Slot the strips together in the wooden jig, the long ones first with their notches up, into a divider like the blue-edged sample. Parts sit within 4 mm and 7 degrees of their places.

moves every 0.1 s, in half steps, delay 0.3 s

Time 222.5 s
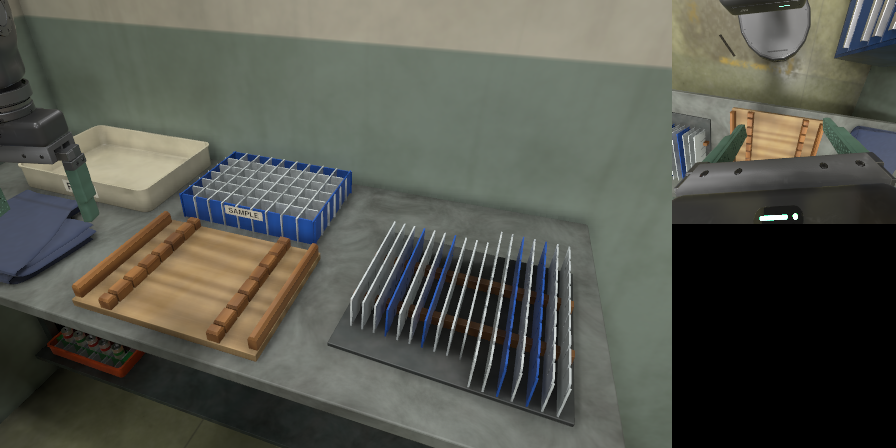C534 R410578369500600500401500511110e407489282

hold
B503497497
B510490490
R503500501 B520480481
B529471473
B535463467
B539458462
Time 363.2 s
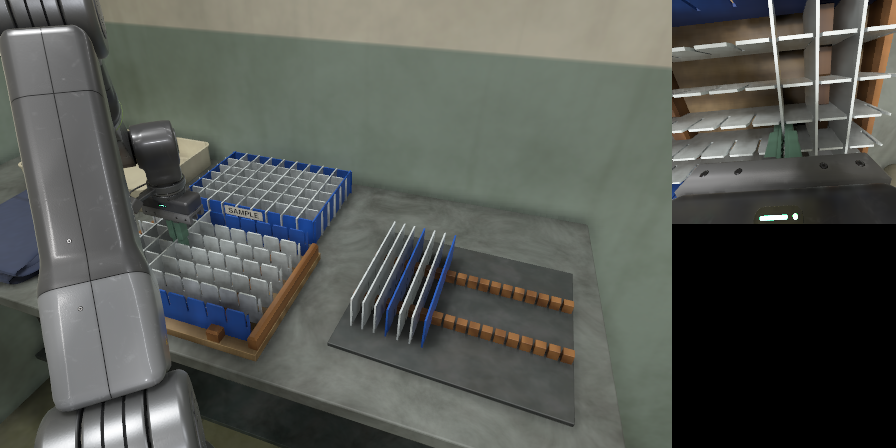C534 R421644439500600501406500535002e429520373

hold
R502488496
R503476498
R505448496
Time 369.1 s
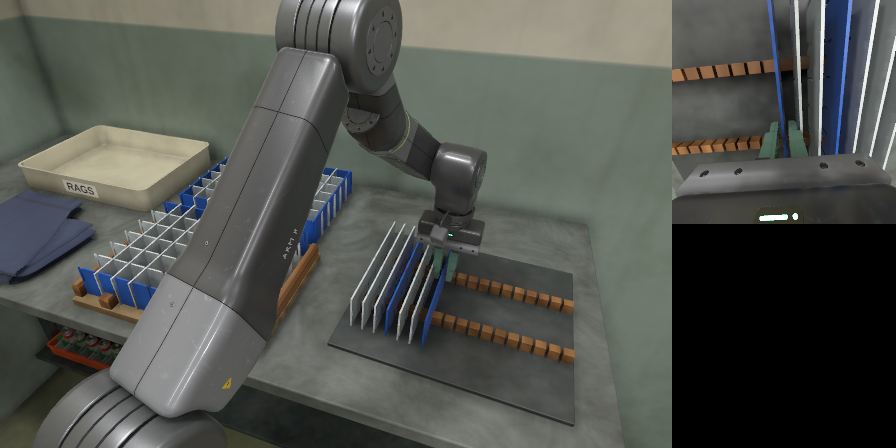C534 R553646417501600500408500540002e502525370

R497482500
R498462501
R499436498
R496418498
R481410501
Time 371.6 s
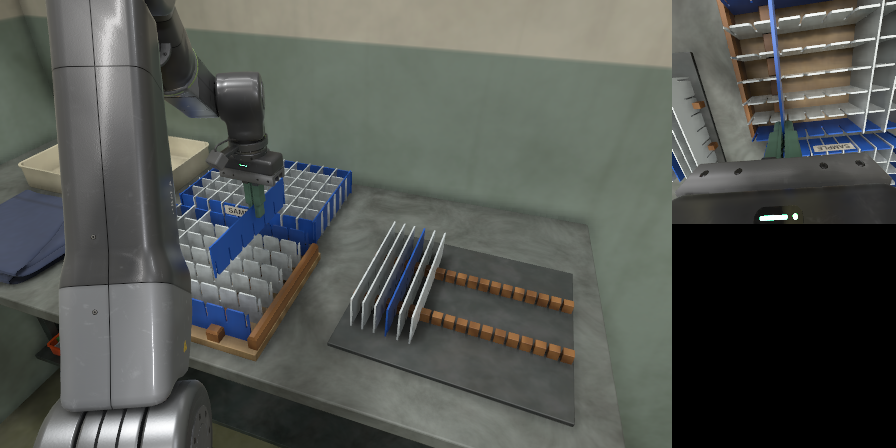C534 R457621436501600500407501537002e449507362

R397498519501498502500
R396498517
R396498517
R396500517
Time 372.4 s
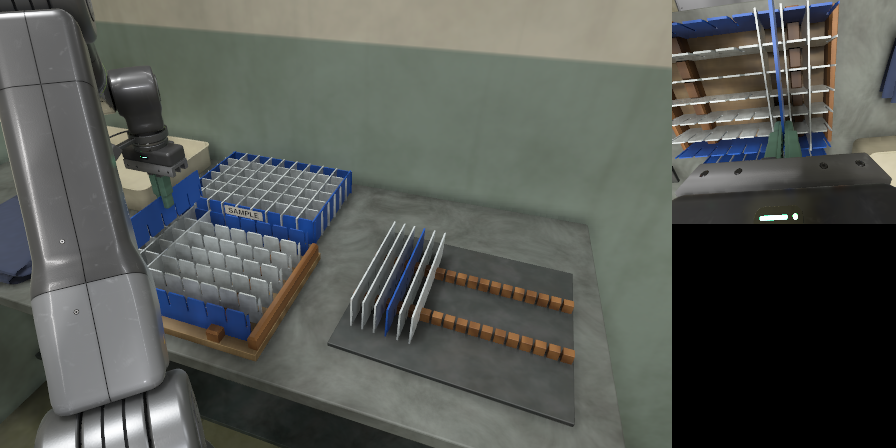C534 R410622446501600500406501535002e427516368

R455506506
R481500501
R497498500
hold
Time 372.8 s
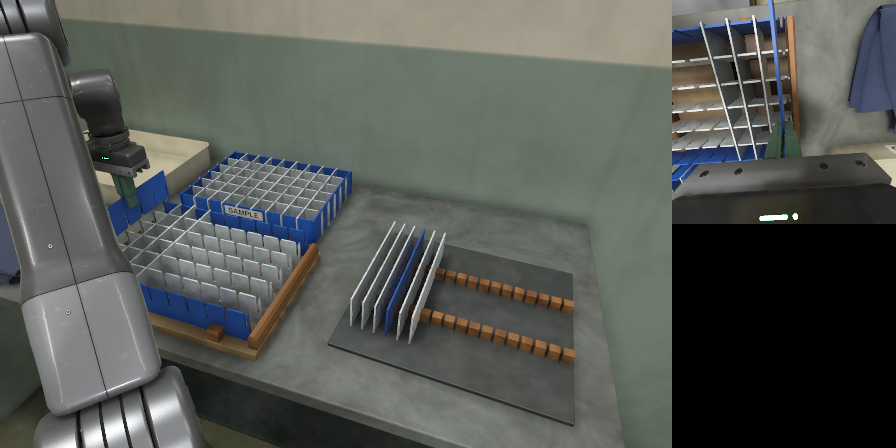C534 R394624449501600500406501535002e419522370

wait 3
R502498496
R504498495
hold
R503498498
hold
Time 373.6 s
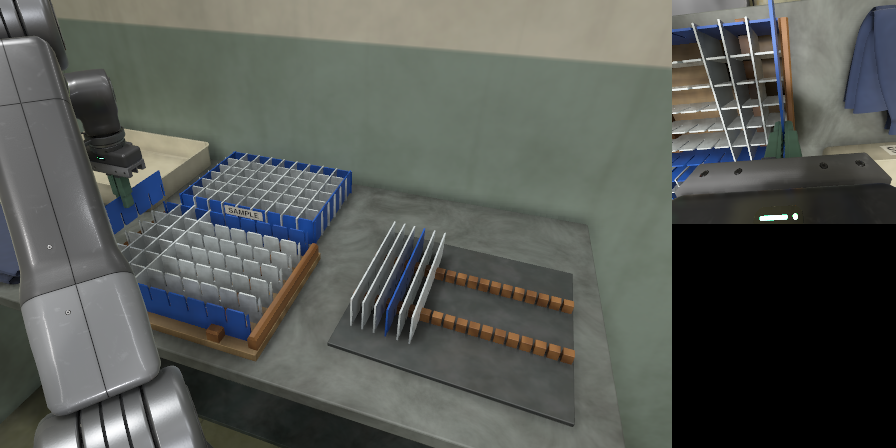C534 R393624449500600500406500535002e418522371

hold
R502506499
R503518498
R503532498
R500542497
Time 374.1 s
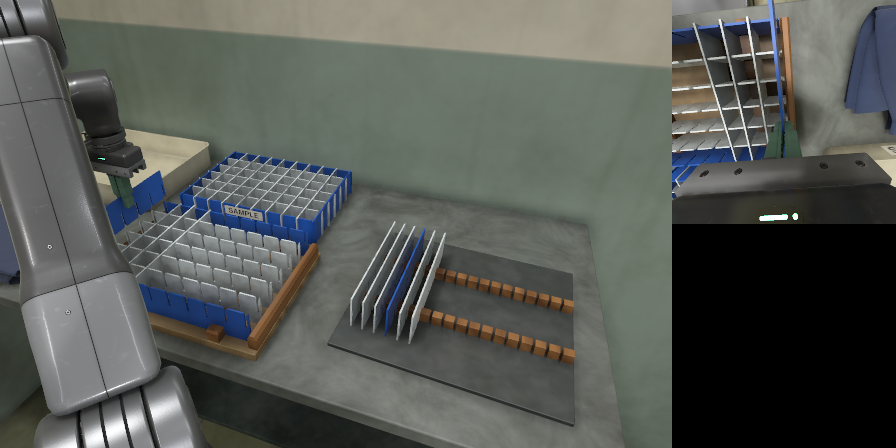C534 R393625449500600500406500535002e418522371

R500544497
R500542497
R500540497
R500536497
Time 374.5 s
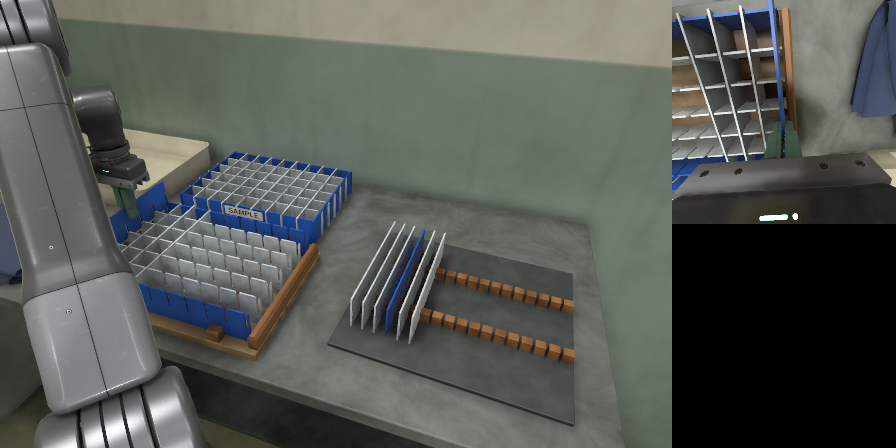C534 R394633449500600500406500535003e417526373

R502532496
R501530494
R501534492
R501536492
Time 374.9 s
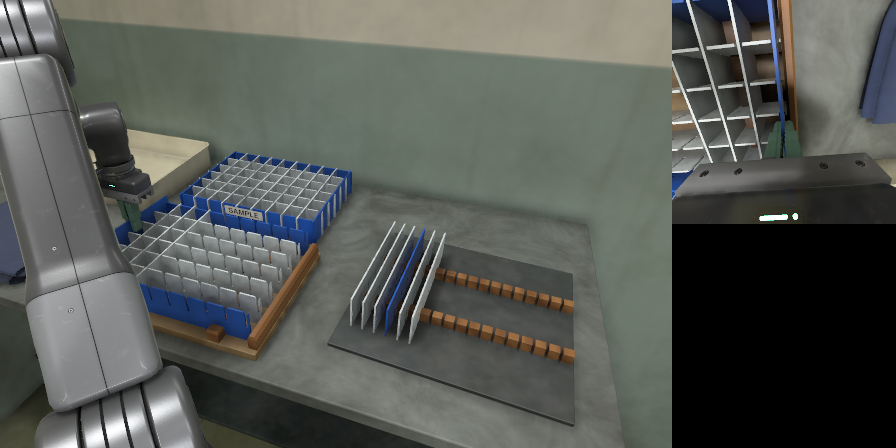C534 R394640450500600500406500535003e416529376

R501534492
hold
hold
hold
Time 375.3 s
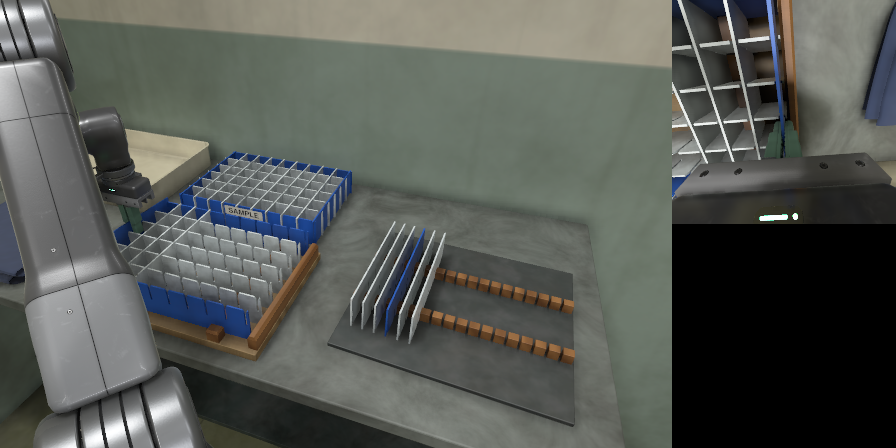C534 R394642450501600501406501535003e415530377

R502500499500500500500
hold
hold
R502500499
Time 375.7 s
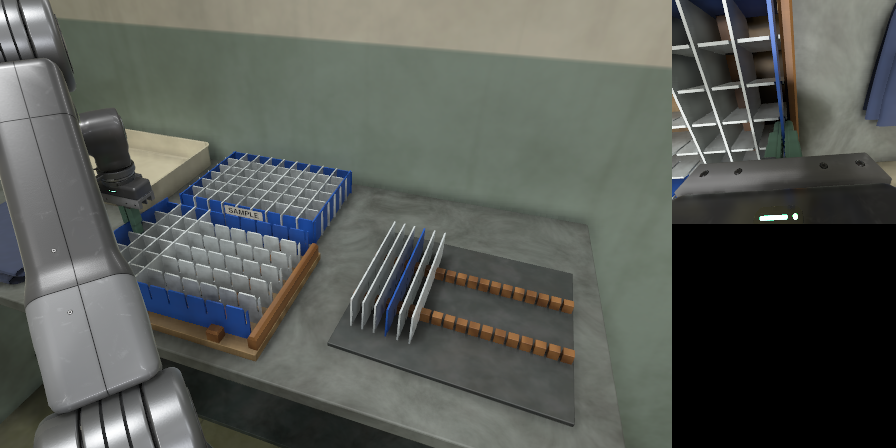C534 R394642450501600501406501535002e415530376

R502498499
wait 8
R502498499500500500510
hold
hold
hold
hold
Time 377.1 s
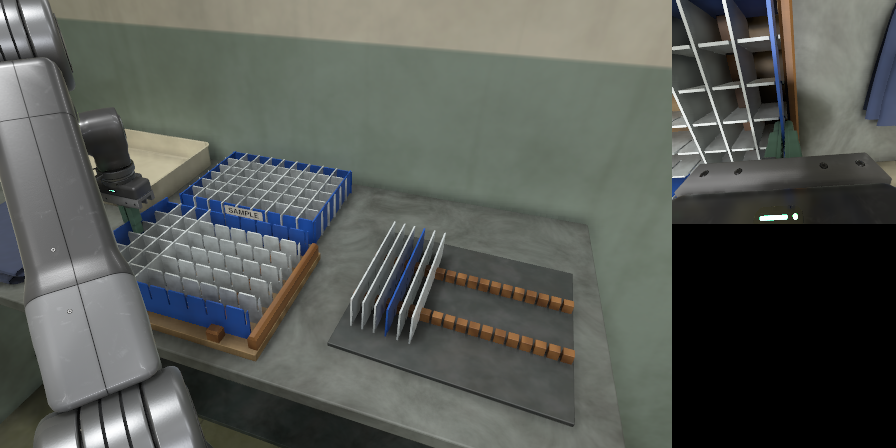C534 R394642450501600501406501535002e415530376

hold
R501498494
R500498493500500503500
R500486493
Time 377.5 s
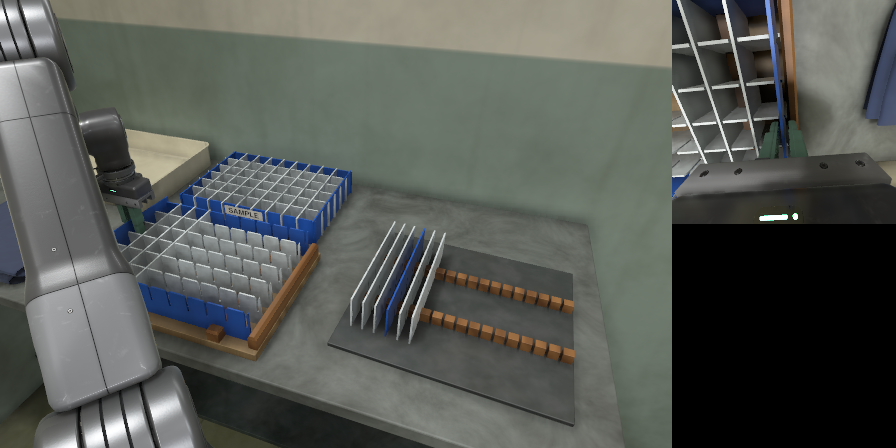C534 R394642450501600501406501535012e415530376

R502458496498500501500
R501438494
R498432491
R492446476
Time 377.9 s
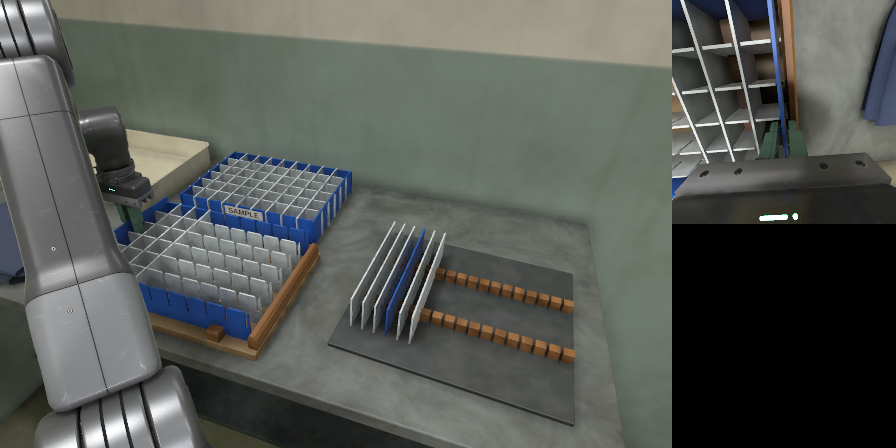C534 R394638449500600500406500535012e416528375

R483474450
R476494431
R474498427
R478498437
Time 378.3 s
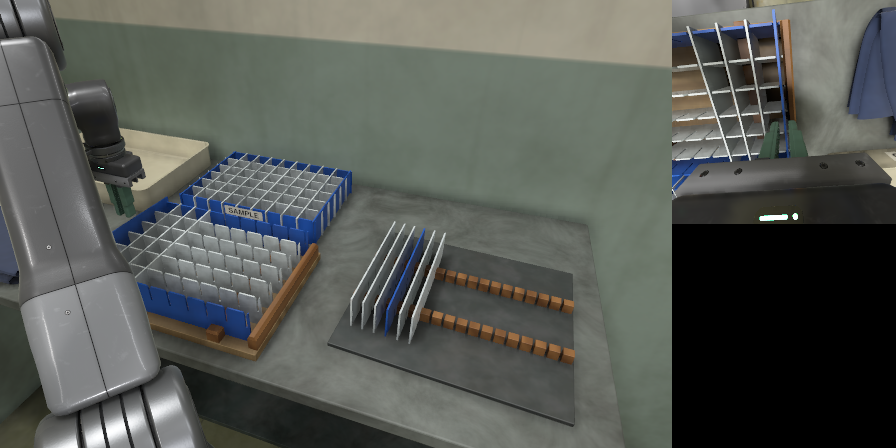C534 R392628444500600500406500535012e417521368

R485498456
R493498473
hold
hold
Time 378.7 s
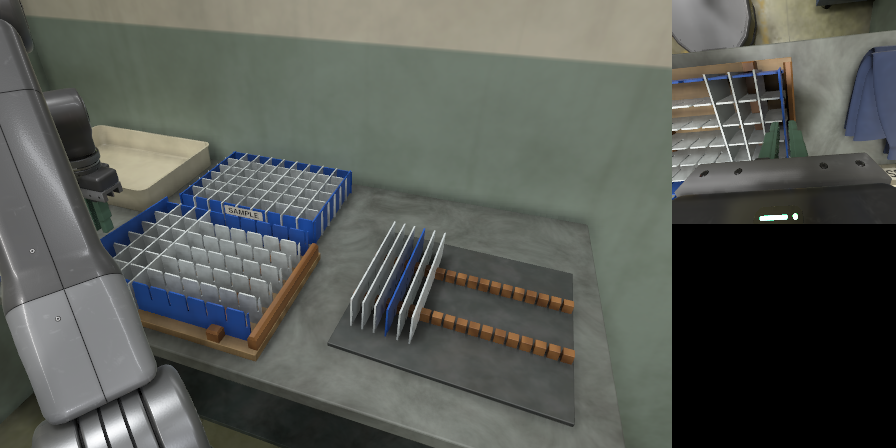C534 R387627431500600500406500535012e416515360

hold
hold
R500510497
R500522497
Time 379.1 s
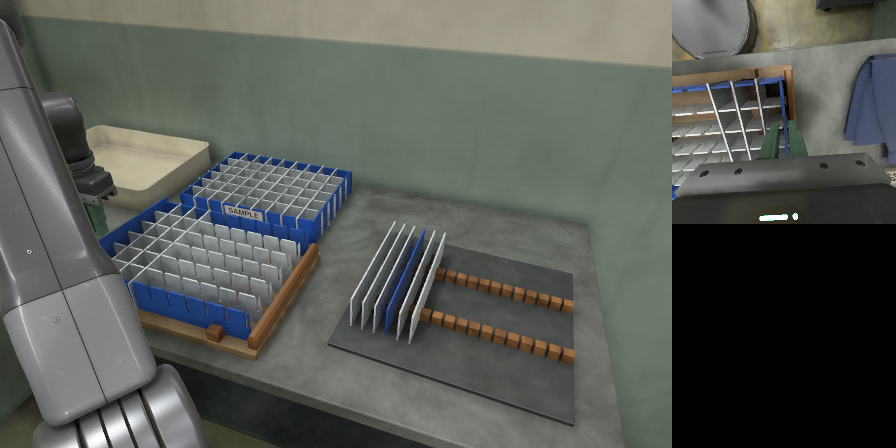C534 R386628429500600500406500535012e416515360

R500532497500498500500
R502536499
R502532499
R503526498
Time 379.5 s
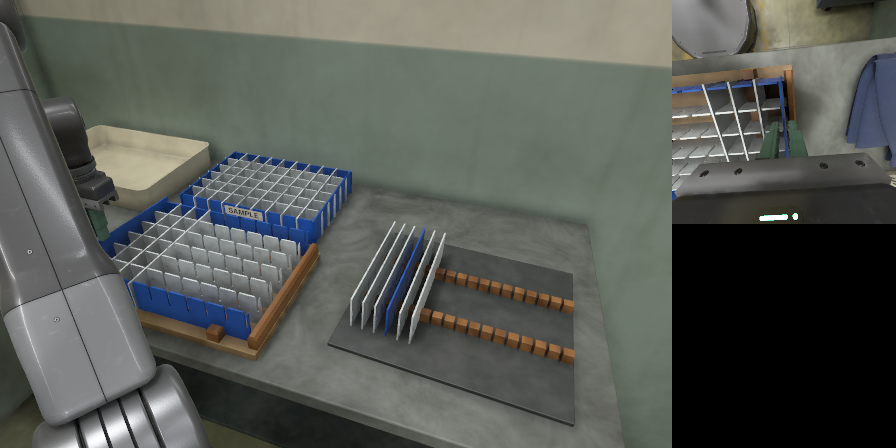C534 R386632429500600500406500535012e415517361

R502514496
R500502497
hold
R502498499500500500487
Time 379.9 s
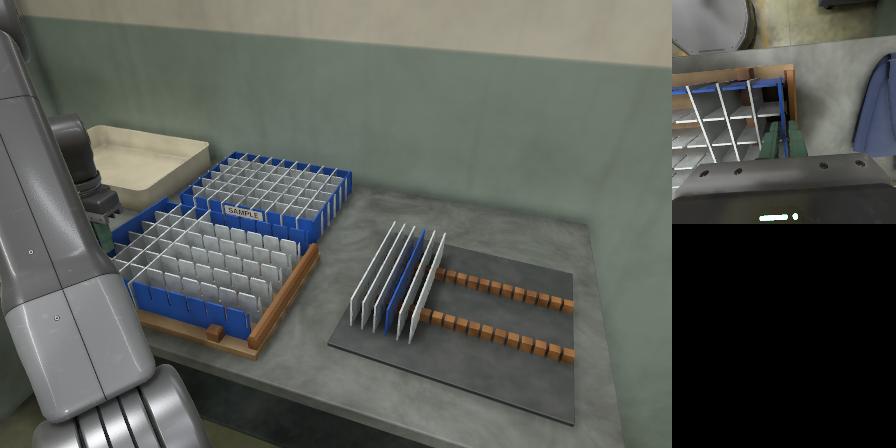C534 R386638429500600500406500534012e413519364

hold
hold
hold
hold
hold
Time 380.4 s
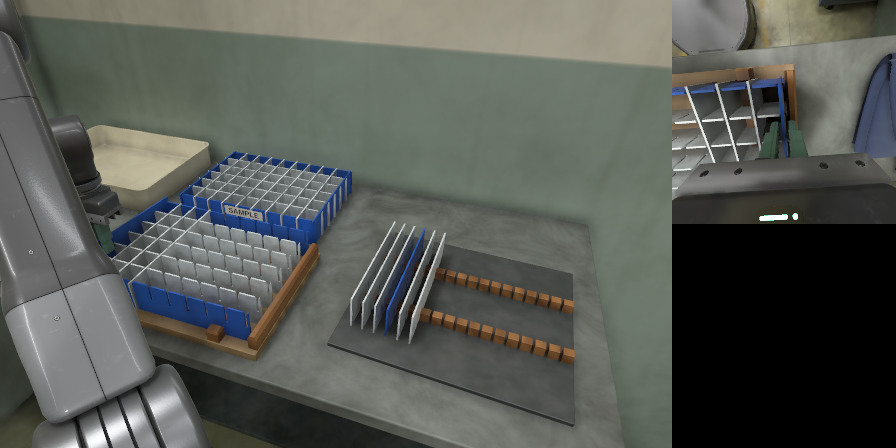C534 R386638429500600500406500534009e413519364

hold
R500504497
R499512496
R500518497
R503520500
R504518499
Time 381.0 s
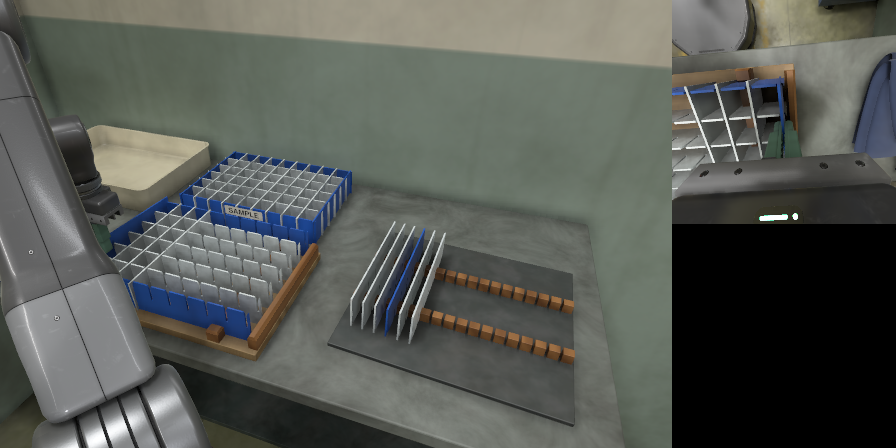C534 R386638429500600500406500535002e412520364

R503518500
R501518502498500501500
R501514502
R504510502
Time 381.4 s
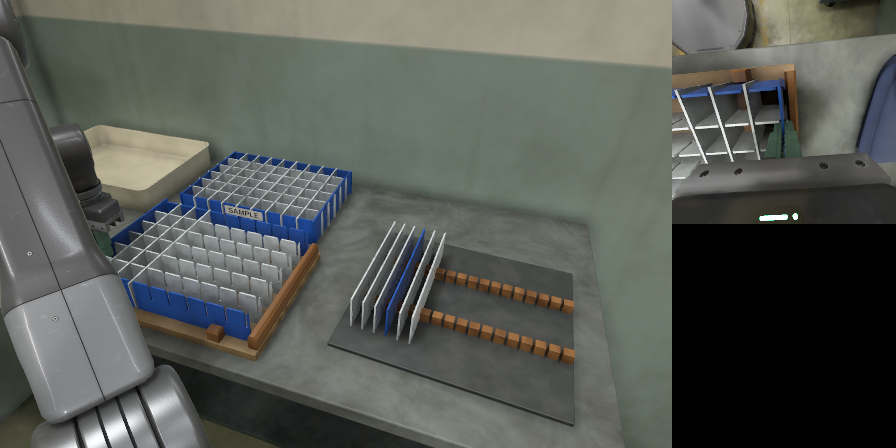C534 R386642429501600501406500534002e411521365

hold
hold
R501500502500500500500
hold
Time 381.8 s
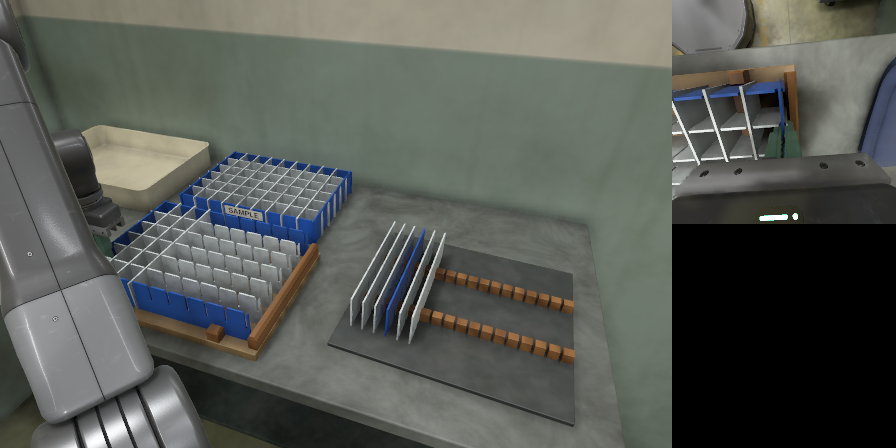C534 R386644429500600501406500535002e411522366

hold
R503500500
R502498499
hold
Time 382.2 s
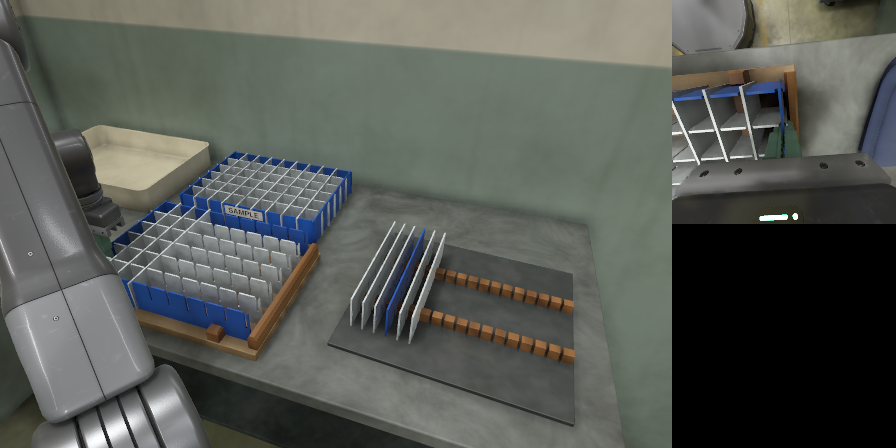C534 R386644429500600501406500535002e411522365

hold
hold
R502498499500500500510
hold
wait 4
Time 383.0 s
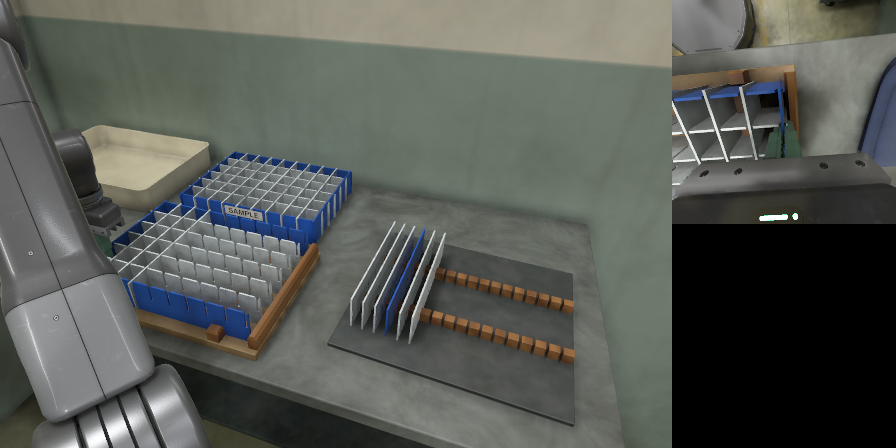C534 R386644429500600501406500535002e411522365

R502496499
R503486500498500501500
R504470502
R506440501
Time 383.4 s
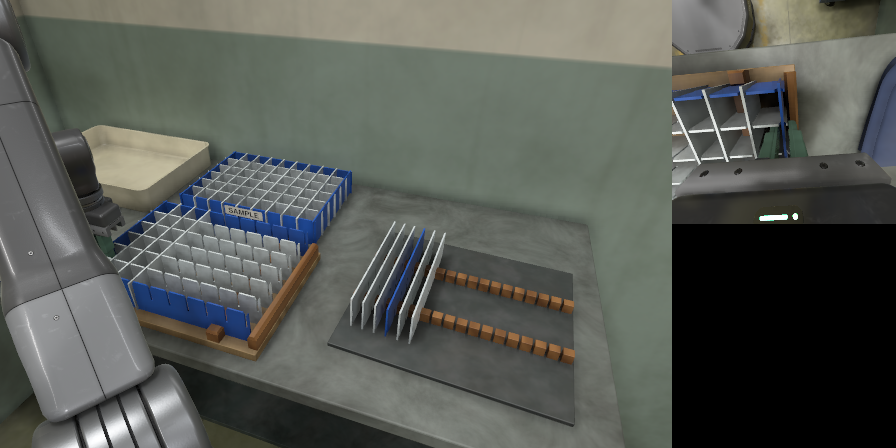C534 R386644429500600501406500535012e411522365

R513416498
R538416494
R567434493
R590462493
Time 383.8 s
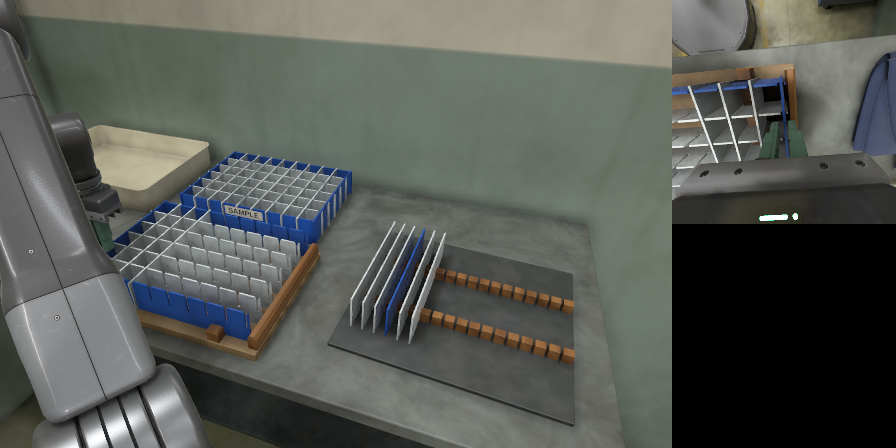C534 R387632429500600500406500535012e415516361

R601486492
R604498493
R603498491500502500500
R604498490
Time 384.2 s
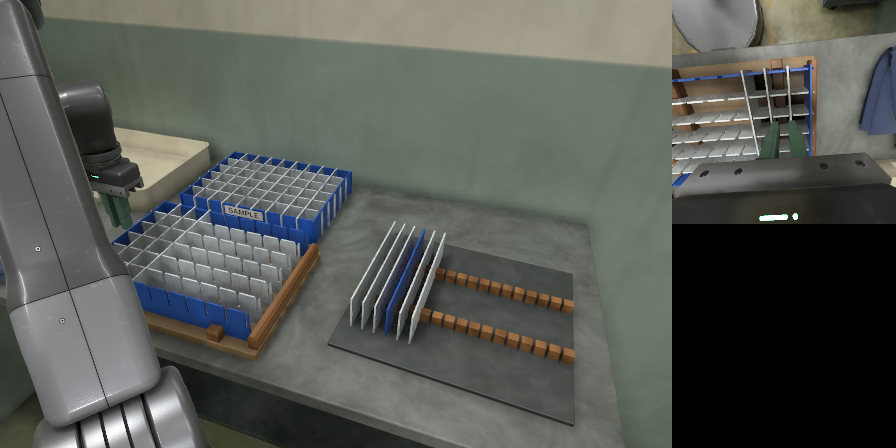C534 R405622428500600500406500535012e427508357

R606500491
R604500493
R604498493500502497500
R606498491
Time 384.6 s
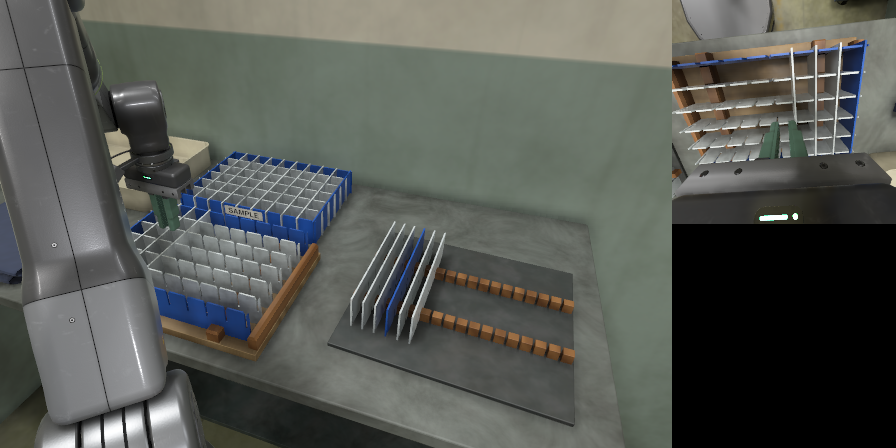C534 R428623427499600500407499535012e437505356

R606498491
R604500490
R603498491500502500500
R603498491
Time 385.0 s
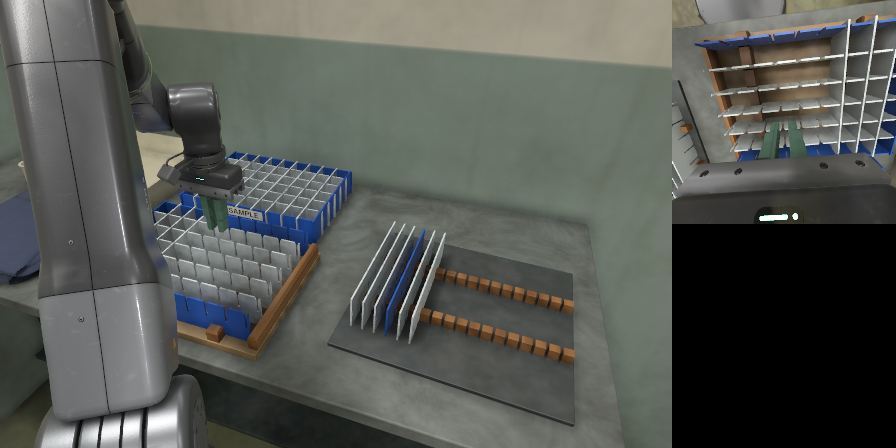C534 R451623425500600500407500536012e447503355

R604498493
R604500493
R604500493
R603500491
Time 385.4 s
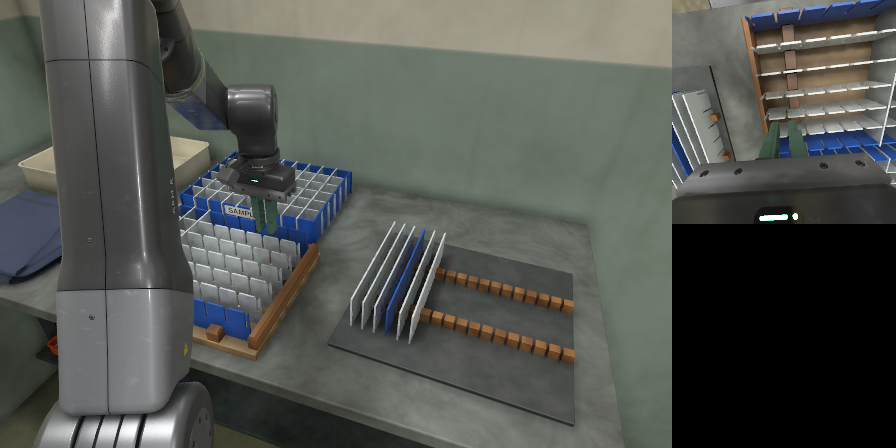C534 R474623424499600500407499537012e458503356

R603498491500502500500
R603498491
R603498491500502497500
R603500491
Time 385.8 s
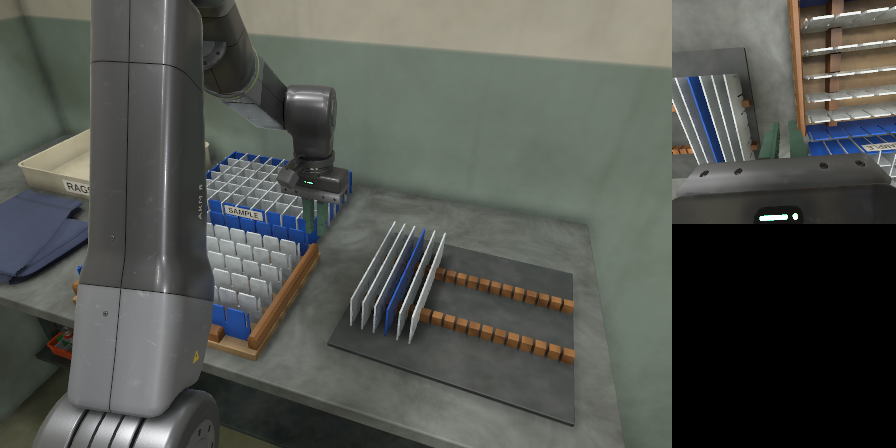C534 R498623422499600500407499537012e468505358

R604500493
R604500493500502500500
R601498492
R598498492
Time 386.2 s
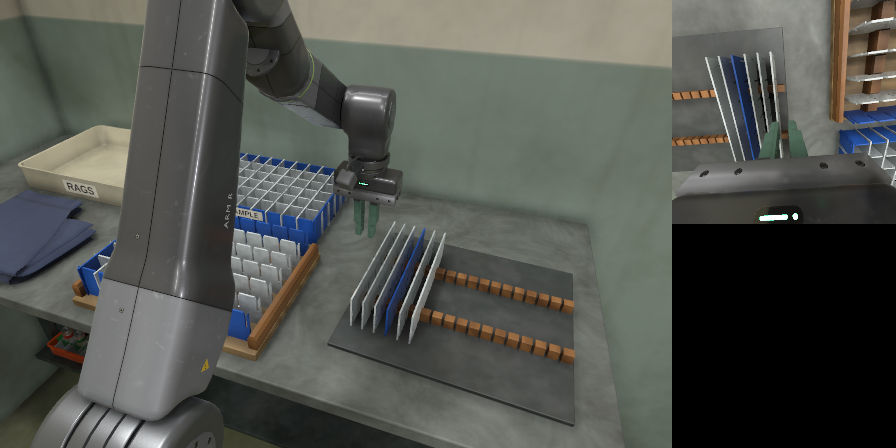C534 R521623421500600500408500538012e479508360

R590498493
R565500494
R539498496
R518498497
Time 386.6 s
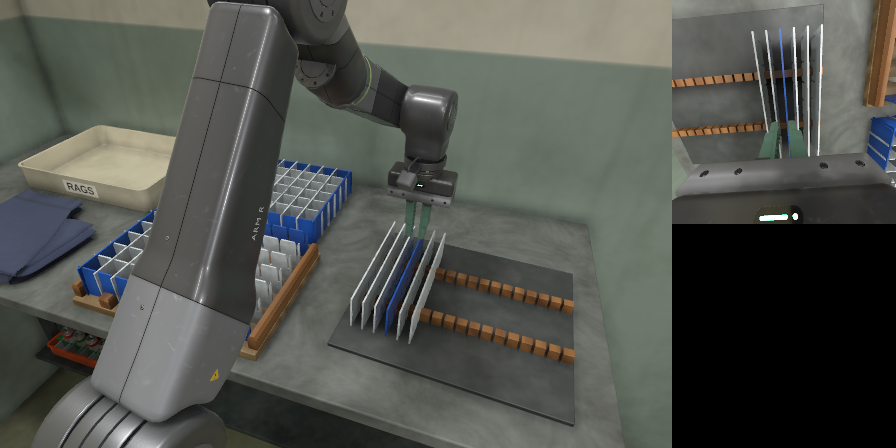C534 R543623420499600500408499539012e491513362

hold
hold
hold
hold
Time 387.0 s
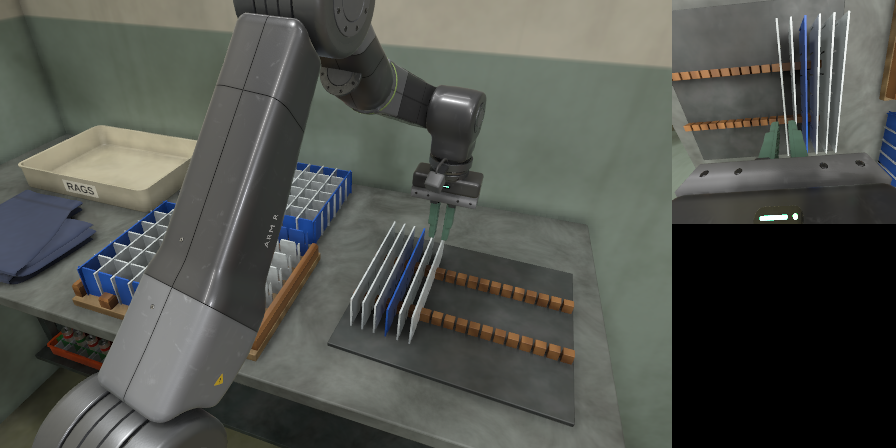C534 R548623419500600500408500539012e494515362

hold
R496498501
hold
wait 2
R499514498
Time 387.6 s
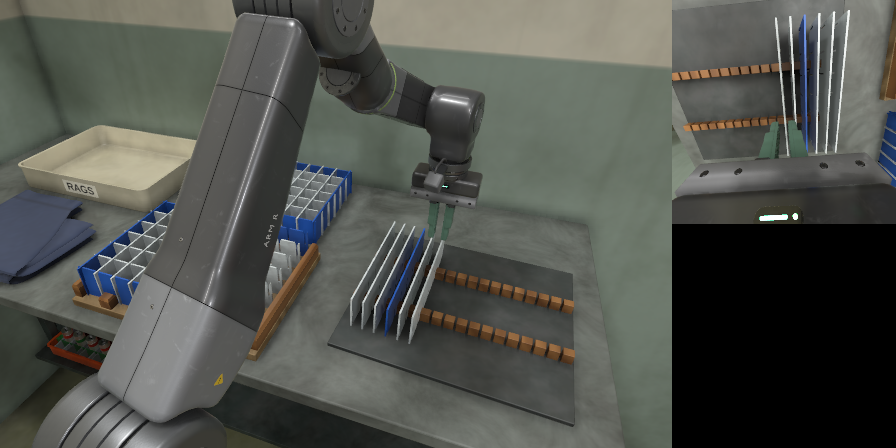C534 R548623419500600500408500539012e494515362

R499534498
R499558498
R499574498
R498570497
R499554498
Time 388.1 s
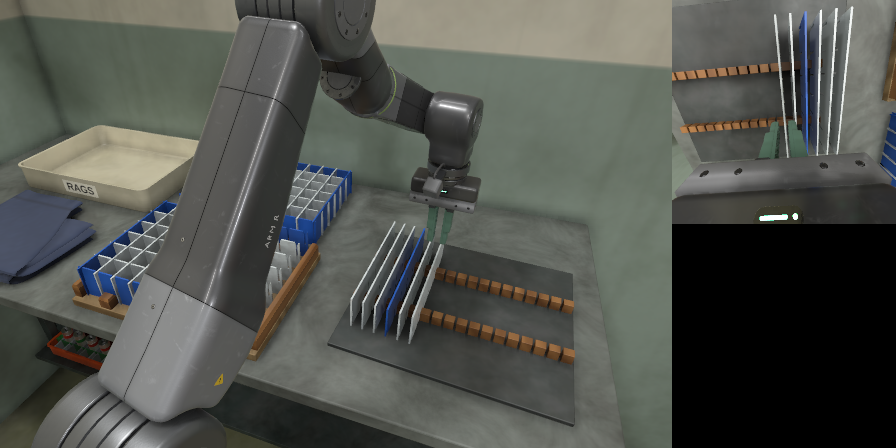C534 R548628419500600500408500539012e496518365

R499538498
R499530498
R499516498
hold
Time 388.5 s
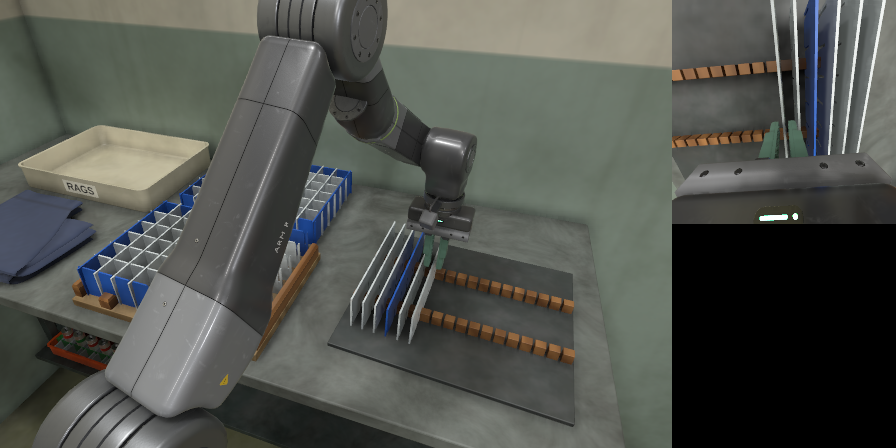C534 R548643419500600500408500539012e499524370

hold
R497498500500502500488
hold
hold
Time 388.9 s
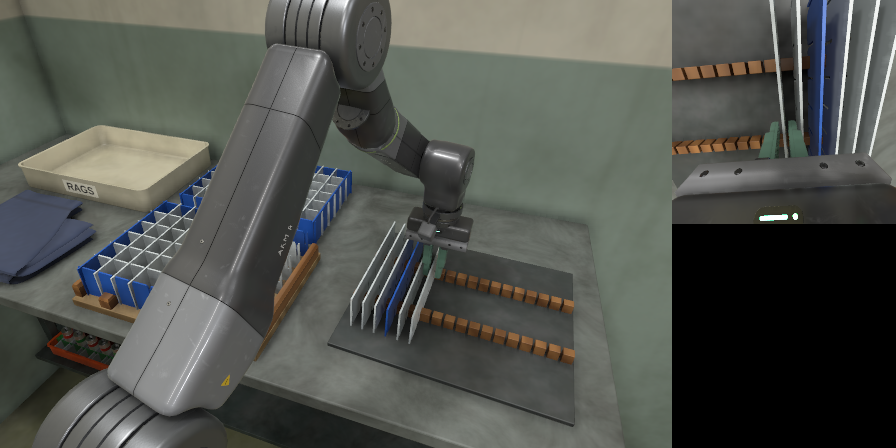C534 R548646419500600500408500539012e499525371

hold
hold
hold
R499484498
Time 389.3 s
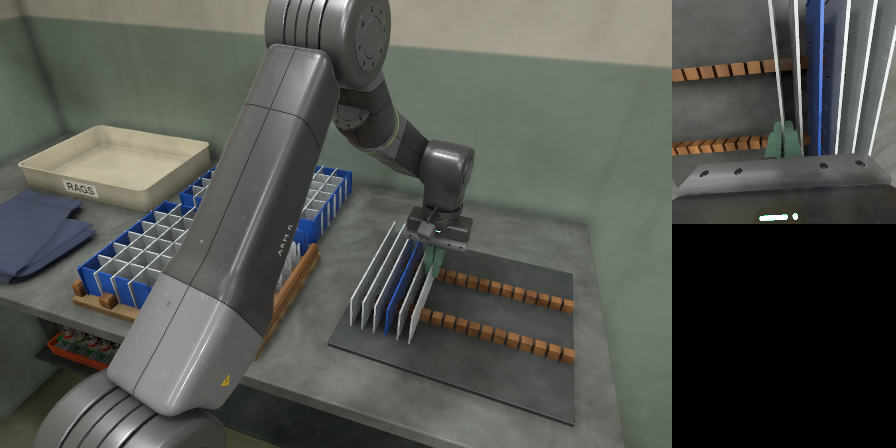C534 R548646419500600500408500540002e499525371

R499466498
R499440498
R497422500
R487414500
R474416502
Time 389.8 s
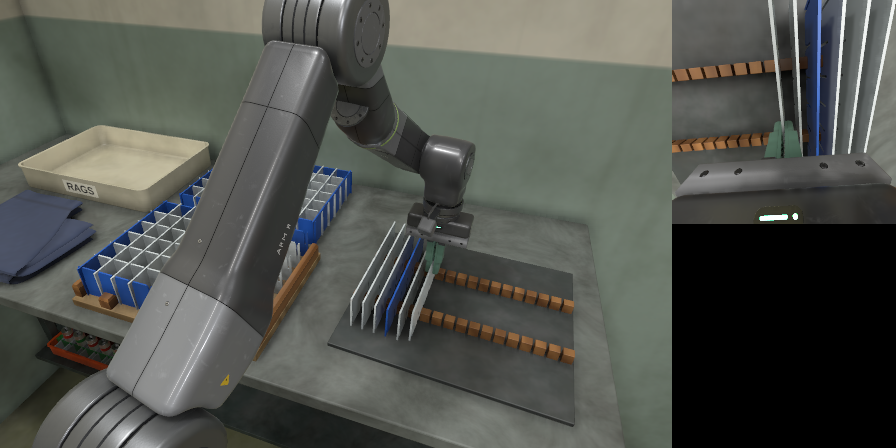C534 R548641419500600500408500540002e497521368

R442442506
R413472510500498500500
R400490512
R398496513
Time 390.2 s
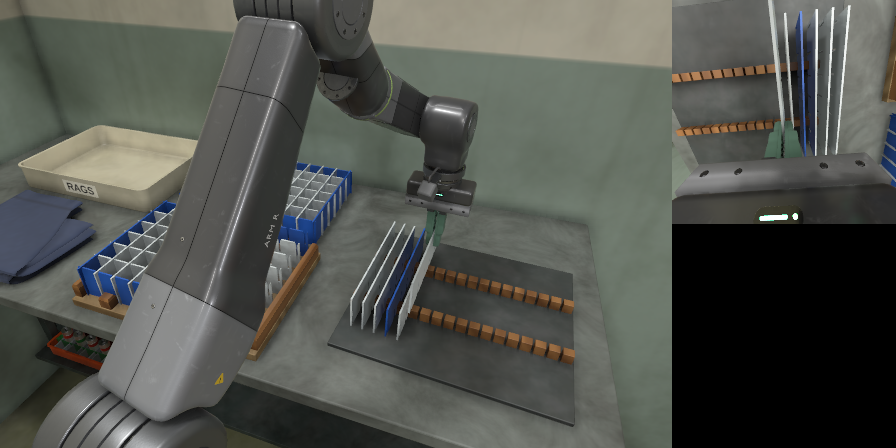C534 R544623420500600500408500540002e490513362

R397498512
R397498512500498500500
R397498512
R398498513
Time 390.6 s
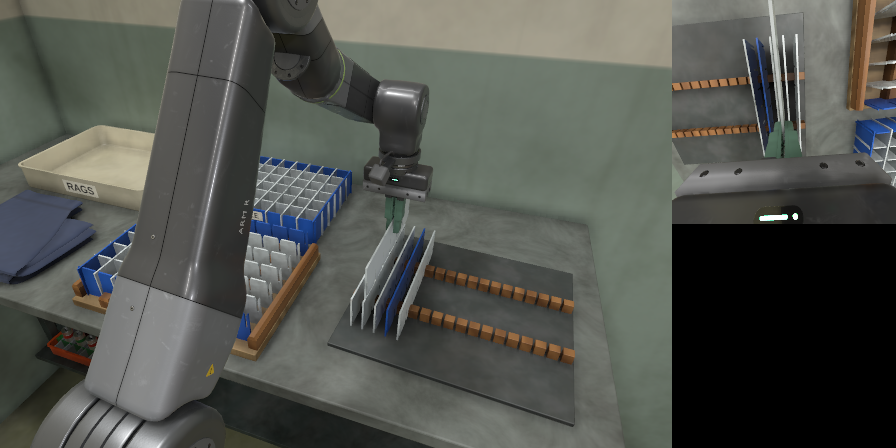C534 R522621423500600500408500539002e478508360

R400500512
R398500511501498502500
R398498511
R400498512500498500500
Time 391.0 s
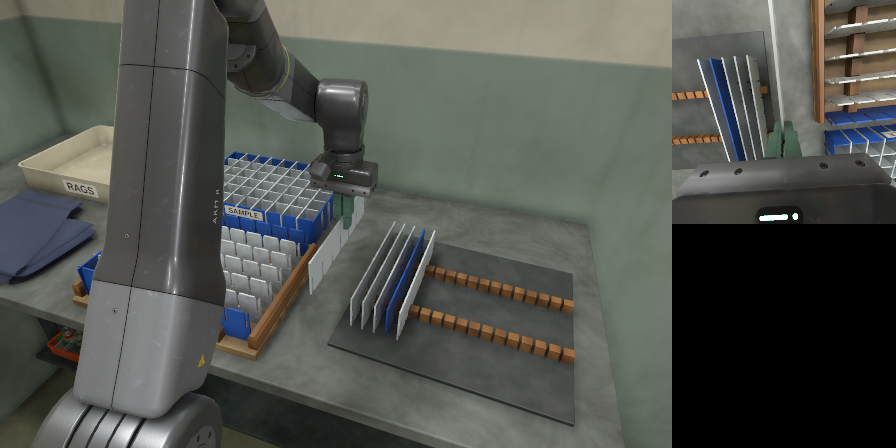C534 R499621426501600500408501538002e467505359

R400498512
R400498512
R400498512501498502500
R400500512
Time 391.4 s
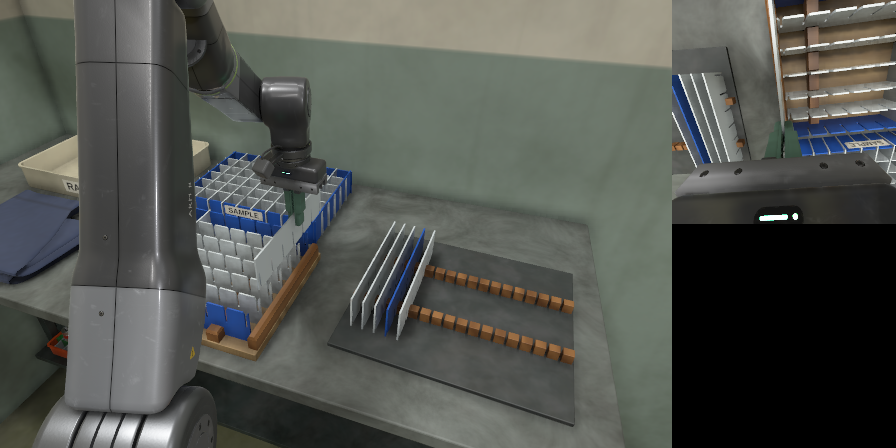C534 R477621429501600500407501537002e457505359

R398502511
R398504511498498501500
R402506513
R411510511
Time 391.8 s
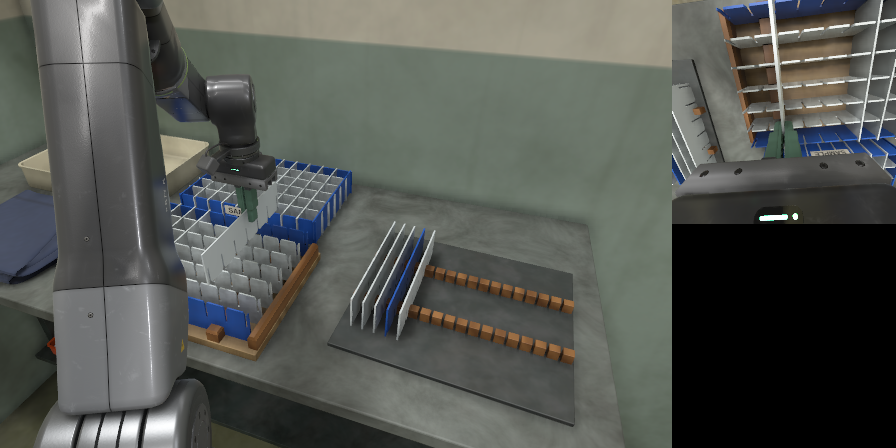C534 R454621432501600500407501536002e447505359

R433508507
R458504501
R482500499
R496500498501500502500
